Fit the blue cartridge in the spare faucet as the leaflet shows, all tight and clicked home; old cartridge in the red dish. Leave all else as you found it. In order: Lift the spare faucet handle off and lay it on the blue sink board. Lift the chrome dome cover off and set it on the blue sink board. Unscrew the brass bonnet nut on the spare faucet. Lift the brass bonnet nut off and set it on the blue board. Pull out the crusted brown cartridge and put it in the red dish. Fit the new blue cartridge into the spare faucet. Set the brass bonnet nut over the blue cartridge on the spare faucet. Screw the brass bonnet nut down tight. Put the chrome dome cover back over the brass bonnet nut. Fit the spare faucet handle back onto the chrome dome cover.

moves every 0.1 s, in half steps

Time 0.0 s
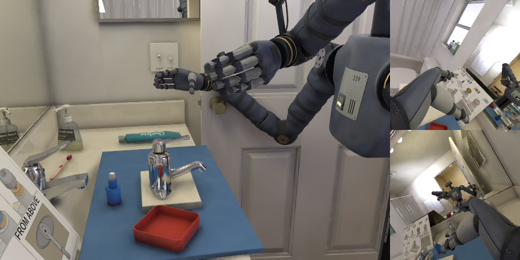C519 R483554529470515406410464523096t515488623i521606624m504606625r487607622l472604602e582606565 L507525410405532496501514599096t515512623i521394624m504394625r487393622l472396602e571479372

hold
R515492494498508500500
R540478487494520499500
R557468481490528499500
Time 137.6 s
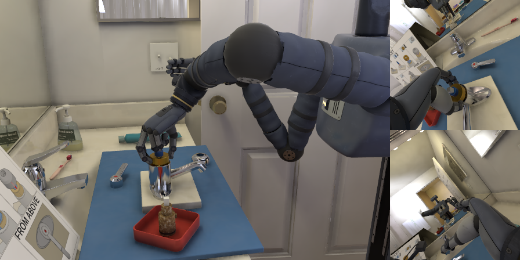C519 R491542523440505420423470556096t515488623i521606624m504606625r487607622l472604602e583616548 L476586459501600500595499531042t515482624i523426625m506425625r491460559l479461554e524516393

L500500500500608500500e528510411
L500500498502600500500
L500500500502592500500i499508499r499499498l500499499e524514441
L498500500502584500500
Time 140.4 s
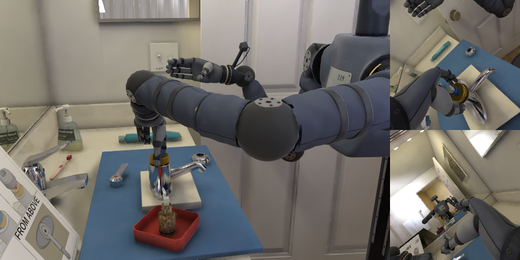C519 R491542523440505420423469556096t515488623i521606624m504606625r487607622l472604602e583616548 L476586459500600499512499401058t515490625i524417626m506417626r490458558l478459552e528542376

L502500502502414500500t500499500r500502507l501501506
L502500502500418500500r500501505
L502500500500420498500l500501504
L502500500500420500500i500501500r500500502e498488504
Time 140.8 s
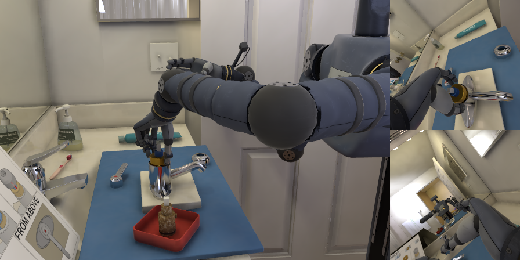C519 R491542523440505420423470556096t515488623i521606624m504606625r487607622l472604602e583616548 L476586459501600500568499426057t515489625i524417626m506417626r490460565l479461558e530535371

L500500500500416500500
L500500502500410500500
L500500502500404500500e472484557
L500500502498400500500
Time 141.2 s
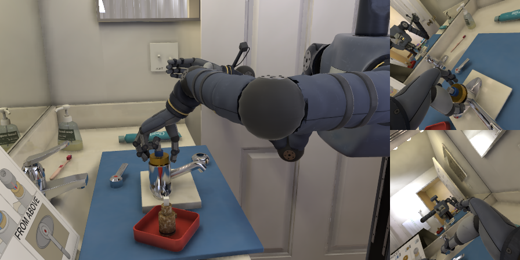C519 R491542523440505420423470556096t515488623i521606624m504606625r487607622l472604602e583616548 L476586459501600501599500483057t515489625i524417626m506417626r490460566l478461559e527533378

L498500500498398500500
L500500500498396500500e470500591
L500500500498396498500
L502500500498398498500e481482596
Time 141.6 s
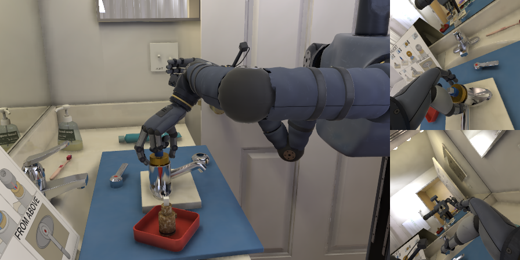C519 R491542523440505420423470556096t515488623i521606624m504606625r487607622l472604602e583615548 L476586459500600501583500556057t515489625i524418626m506417626r490460566l478461559e520533396

L504502501496398498500e491450598
L502498500496396498500e499440603
L502498502498396498500e505466589
L500496500500398500500
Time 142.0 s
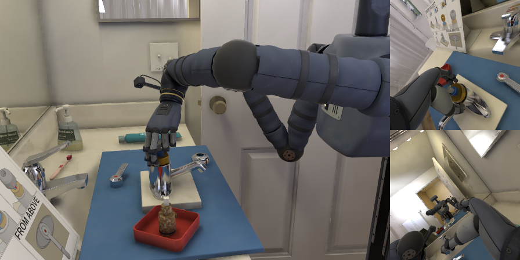C519 R491542523440505420423470556096t515488623i521606624m504606625r487607622l472604602e583616548 L476586459500600500520500598057t515489625i524418626m506417626r490460566l478461559e519524416

L500498498500428500500
L500502500500470498500
L502500500
L502500500
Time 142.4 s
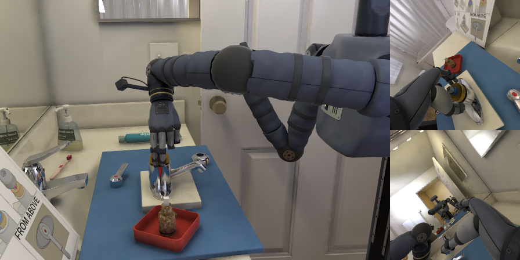C519 R491542523440505420423470556096t515488623i521606624m504606625r487607622l472604602e583616548 L476586459501600500487500599057t515489625i524418626m506417626r490460566l478461559e519527422

Lt500499500i500501500m500502500
Lt500495500i500505500m500505500
Lm500505500
L502500500500502500500t500495500i500505500m500505500
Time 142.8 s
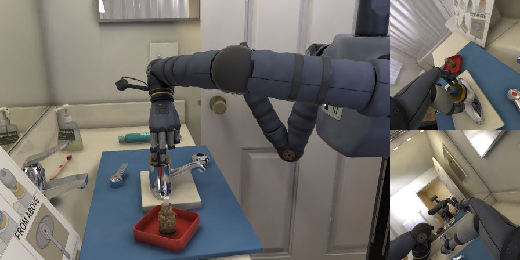C519 R491542523440505420423470556096t515488623i521606624m504606625r487607622l472604602e583616548 L476586459501600500488500599050t515486625i524421626m506421626r490460566l478461559e519527422

Lt500496500i500506500m500506500
L500500500500502500500t500496500i499501500m500501500
L500500500500502500500t500496500
L500500502500506500500t500496499i499504499m500503499
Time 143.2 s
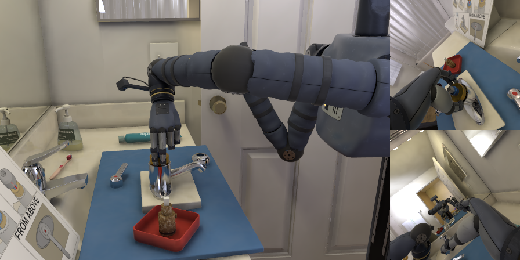C519 R491542523440505420423470556096t515488623i521606624m504606625r487607622l472604602e583616548 L476586459501600500489500599045t515483625i524422626m506423626r490460566l478461559e519527421

L500500500500510500500t500491498i500508498m500507498r500500498l501499498
L500500500500518500500t501486497i499511498m500510497r500500497
L500498502500532500500l501499497
L500498502500560502500t501485498r500500497e504460470
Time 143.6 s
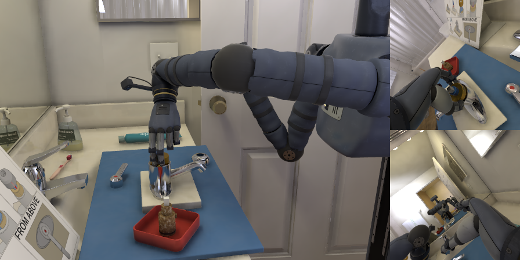C519 R491542523440505420423470556096t515488623i521606624m504606625r487607622l472604602e583616548 L476587459501600500504500600042t515481624i524424625m506424625r490460563l479460557e519526419

L500498500502588502500r500500497l500500498e509440449
L500498500502606500500r500500497l500500498
L500498500500610500500r500500497l500500498
L500498500500610500500
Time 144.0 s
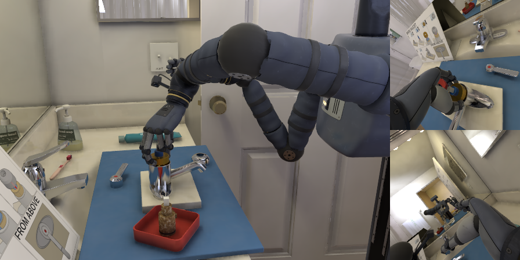C519 R491542523440505420423470556096t515488623i521606624m504606625r487607622l472604602e583616548 L476587459500600500570499571042t515482624i523424625m506425625r490460560l479460554e521516405

L500498502500610500500t501485497i500509499m500508498r500499497l500499498
L500498502502610500500
L500500502502610500500e528508407
L500500500502604500500r499499499l500499498
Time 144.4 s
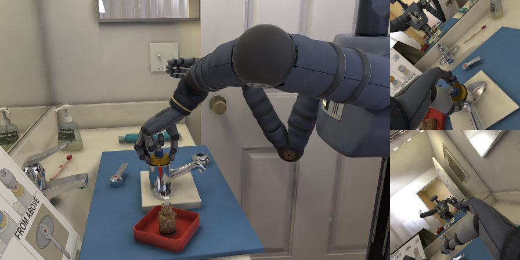C519 R491542523440505420423470556096t515488623i521606624m504606625r487607622l472604602e583616548 L476587459501600500600499497042t515482624i524426625m506425625r490459557l479459552e527517384

L500500500502594500500
L500500502502586500500e518516454
L500500502500578500500t501484497r500499499
L500500502500572500500
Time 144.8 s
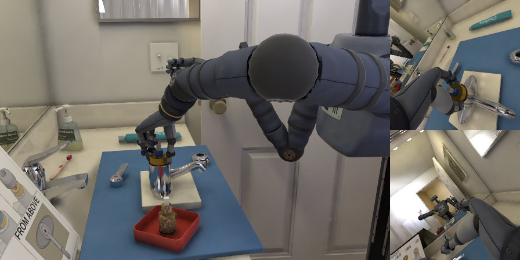C519 R491542523440505420423469556096t515488623i521606624m504606625r487607622l472604602e583615548 L476587459501600500577499437042t515482624i524426625m506425625r490458557l478458551e530520374

L500498502502570500500
L500498502502572500500e495568491
L500498502502576500500e487594506
L500498502500580500500e482598528
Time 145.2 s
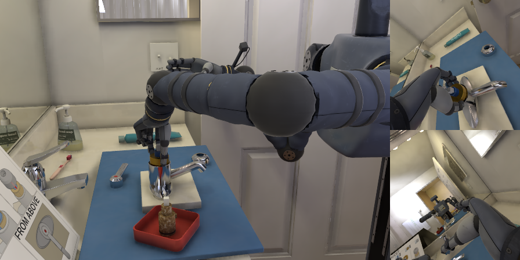C519 R491542523440506420423470556096t515488623i521606624m504606625r487607622l472604602e583616548 L476587459501600500534500406042t515483624i524426625m506426625r490458556l478458551e529534373

L500500500500590500500
L500500500500600500500
L500500502500608500500
L500500502500604500500
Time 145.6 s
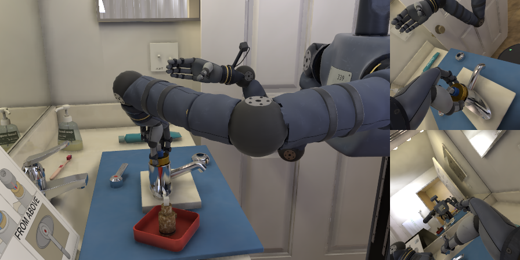C519 R491542523440505420423470556096t515488623i521606624m504606625r487607622l472604602e583615548 L476587459500600500464501407042t517482624i525426625m506426625r490458556l478458551e523544387

L502498502500566500500
L502498502498526500500
L502498502498506500500t497484497m500505499r500499500
hold
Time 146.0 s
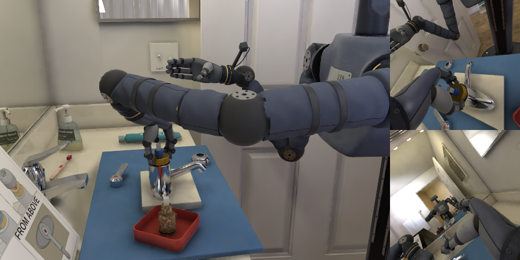C519 R491542523440505420423470556096t515488623i521606624m504606625r487607622l472604602e583615548 L476587459500600501438501422042t517482624i525425625m506426625r490458556l478458551e521544396

Lt498488498i499506499m500504499
L500498502498498500500t500496500i500502500m500502500
L500498502498494500500t501501500i500499500m500499500r500501500
L500500502498488500500t501502500i500498500m500498500
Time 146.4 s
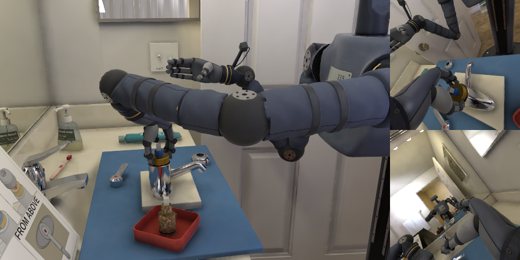C519 R491542523440505420423470556096t515488623i521606624m504606625r487607622l472604602e583615548 L476586459500600501440501420044t517484625i525425626m506425625r490457556l478458551e521544396

L502500500498476500500t500503500i500497500m500497500
L502500498498446500500t500503500i500496500m500495500e516502440
L500500498498416500500t499505500i499494500m500494500r500502503l500502504
L501500496500402500500r500502506l500501503e532490411
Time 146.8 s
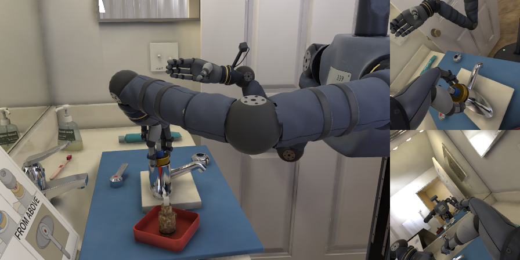C519 R491542523440505420423470556096t515488623i521606624m504606625r487607622l472604602e583616548 L476587459501600499474499403053t517488625i525420626m506420625r490459557l478459551e524544385

L502500498500402500500t498502500r500501506l501502506
L502498500500408500500t499500500r500500503l500501503
L502500502500414502500t499499500m500499500r500500502l500500503
L500500500502418502500r500500502l500500502e513458475
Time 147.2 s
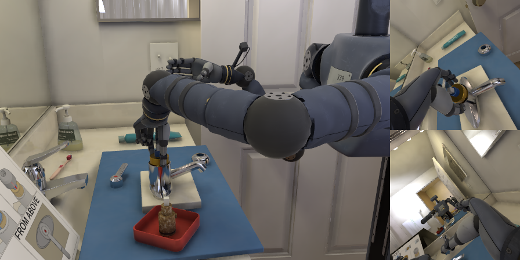C519 R491542523440505420423470556096t515488623i521606624m504606625r487607622l472604602e583615548 L476587459501600499542499409057t515490625i524418626m506418625r490460562l478460557e530539372

L502500500502420500500e505470491
L502498500500420500500r500500502
L500498502500416500500r500500502l500500501
L500500502500410500500
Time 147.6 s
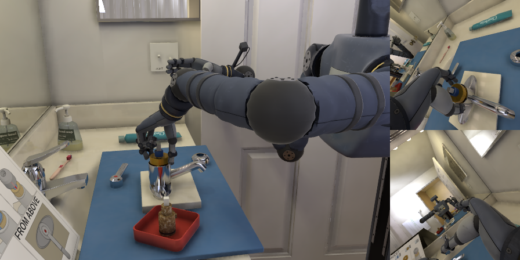C519 R491542523440505420423470556096t515488623i521606624m504606625r487607622l472604602e583616548 L476587459501600500586500449057t515490625i524418626m506417625r490460565l478461558e529534372

L500500500500406500500
L498500500498400500500l501500501
L498500500498398500500
L500500502498396500500e470496589
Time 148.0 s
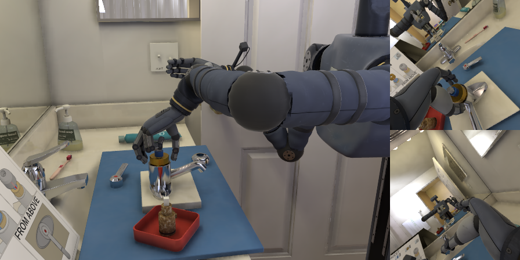C519 R491542523440505420423470556096t515488623i521606624m504606625r487607622l472604602e583616548 L476587459500600501598500519057t515490625i524417626m506417625r490460566l479461559e523533385

L500500502498396498500
L502500500498398498500e482482594
L504502501498398498500e489456597
L502500500498396498500e497444600
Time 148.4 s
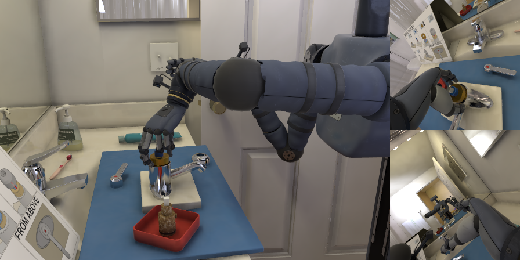C519 R491542523440505420423470556096t515488623i521606624m504606625r487607622l472604602e583616548 L476587459500600501558499582057t515490625i524417626m506417625r490460566l479461560e519529405

L502498500498396498500e502462593
L500496500498398500500
L500498500498426500500
L500502500500466498500
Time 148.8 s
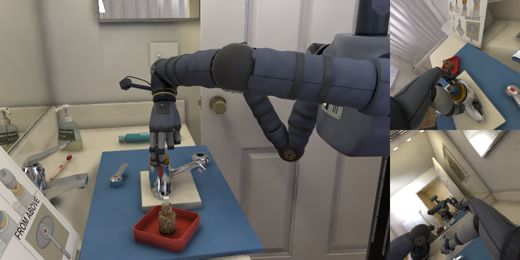C519 R491542523440505420423470556096t515488623i521606624m504606625r487607622l472604602e583615548 L476586459500600500491500600057t515490625i524417626m506417625r490460566l479461560e519527421

hold
hold
Lt500499500i500501500m500501500
Lt500495500i500505500m500505500
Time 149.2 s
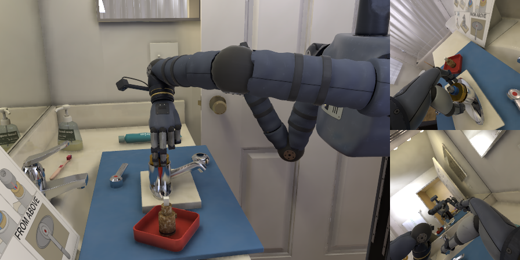C519 R491542523440505420423470556096t515488623i521606624m504606625r487607622l472604602e583615548 L476586459501600500488500599057t515489625i524418626m506417625r490460566l479461560e519527422

L500500498500502500500
Lt500495500i500505500m500505500
L500500500500502500500t500496500i500505500m500505500
L500500500500502500500t500496500i500506500m500505500
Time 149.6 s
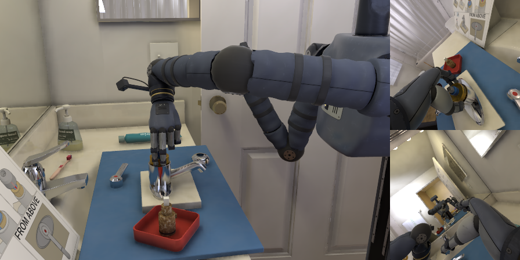C519 R491542523440505420423470556096t515488623i521606624m504606625r487607622l472604602e583615548 L476586459501600500489500599046t515484625i524423626m506423625r490460566l479461560e519527421

L500500502500504500500t500496500i499500500m501500500
L500500502500506500500t500498499i499502499m500501499
L500500502500510500500t500492499i499505499m500504499r500500498l500500499
L500500500500522500500t500487498i499510499m500509498r500500497l500500497
